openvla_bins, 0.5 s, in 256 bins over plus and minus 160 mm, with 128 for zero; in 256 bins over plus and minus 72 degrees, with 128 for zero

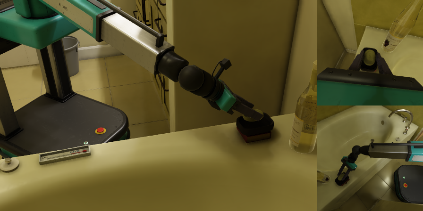R 302 18 1224, 78 36 51, 27 54 -80, 48. Camera 814, -4 -82 -57

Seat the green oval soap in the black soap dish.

134 140 138 128 128 128 87
